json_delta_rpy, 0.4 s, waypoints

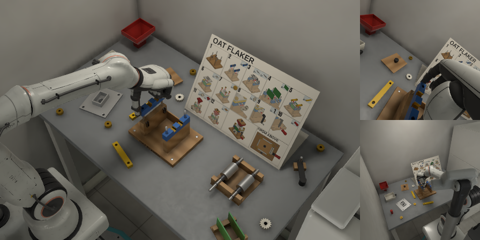R 525 10 1005, 1 1 -100, 100 -1 1, 75, tips 22 2 177, 22 132 178, 9 64 89, -14 60 79, -31 60 72. Base. Camera -110 -724 2101, 45 43 -78, 67 -74 -2

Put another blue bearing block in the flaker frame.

{"arm": {"position": {"x": -0.4, "y": 0.0, "z": -11.8}, "grip": 0.44, "thumb": {"thumb_x": 1.4, "thumb_y": 34.6, "thumb_z": -1.1}, "index": {"index_x": 1.7, "index_y": -34.9, "index_z": -0.2}, "middle": {"middle_x": 0.0, "middle_y": 0.0, "middle_z": -0.1}, "ring": {"ring_x": -0.2, "ring_y": 0.3, "ring_z": -0.4}, "little": {"little_x": 0.6, "little_y": 0.0, "little_z": 0.0}}, "base": {"forward": 0.0, "left": 0.2, "turn_left": 0.0}}
